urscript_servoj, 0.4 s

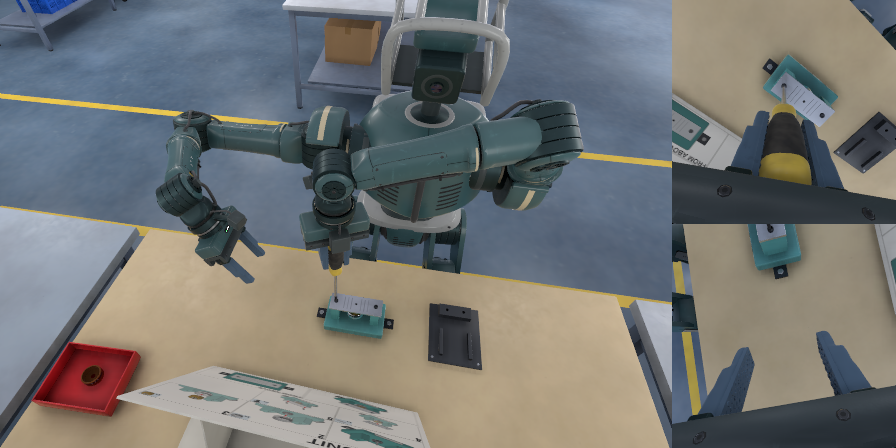R joints 98 94 -85 120 -57 87 119, 322 -320 144, 0 50 -86, 100 0 1, 60. L joints 137 -13 -108 80 -38 77 103, 328 -144 210, -1 0 -100, -43 90 0, 29. Torso joints 333. Base. Camera 758 -59 790, -66 -13 -74, -18 98 -1
servoj([1.7154, 1.6327, -1.4797, 2.0902, -0.9958, 1.5232, 2.0721]) # right
rq_move(117) # right
servoj([2.3900, -0.2210, -1.8799, 1.3927, -0.6593, 1.3437, 1.8059]) # left
rq_move(188) # left
set_torso([0.333])
set_base([0.000, 0.000, 0.0000])

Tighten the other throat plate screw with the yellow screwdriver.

servoj([2.5135, -0.2728, -2.0127, 1.3888, -0.4719, 1.2722, 2.4910]) # left
rq_move(255) # left
